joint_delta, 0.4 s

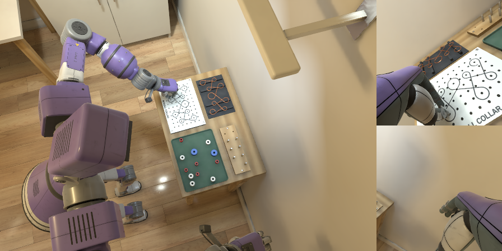R joints 21 117 20 111 102 -61 32, 473 -339 402, 0 0 -100, 100 0 0, 96, tips 15 -12 123, 21 106 124, 4 106 125, -13 107 122. L joints 89 84 -99 124 26 -43 72, 413 323 49, 0 0 -100, -100 -1 0, 0, tips 15 -38 124, 16 -55 126, 7 -45 63, -10 -43 56. Torso joints 433. Base. Camera 333 -258 1298, 9 32 -94, 96 -27 0

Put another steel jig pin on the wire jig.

L495496499496492502507500t502489496i502511496r500501501
